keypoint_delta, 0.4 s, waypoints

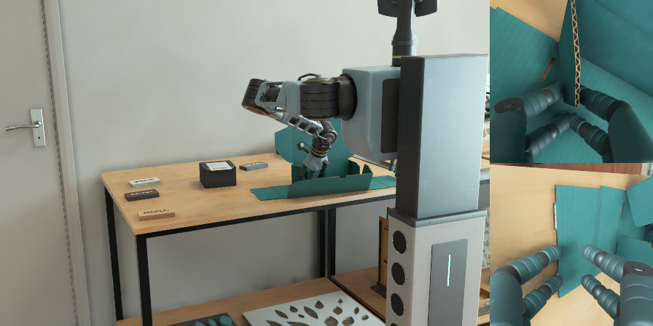R 552 516 1963, -67 72 -20, -69 -70 -21, 20, tips 19 -18 131, 19 18 131, -19 19 131, -19 -18 131. L 217 522 1877, -17 89 43, 74 -17 65, 0, tips 19 1 129, 19 -12 130, -19 -7 127, -19 2 128. Base. Camera 545, -1 23 97, 100 3 0

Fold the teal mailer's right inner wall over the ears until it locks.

R497507487497497499503504501t500500499i500500500m500500500r500499500 L503515500504500502497501496t500482488i500530482m500525487r500474482 B500500500
